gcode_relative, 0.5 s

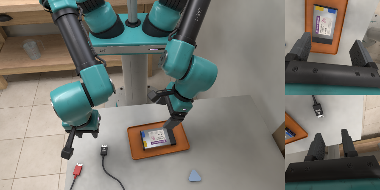R 708 -145 118, -12 1 -99, -5 -100 0, 38. L 655 107 130, 6 -40 -91, -99 -15 1, 85. Camera 1052 19 726, -62 2 -78, 3 100 -1

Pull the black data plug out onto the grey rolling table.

M2
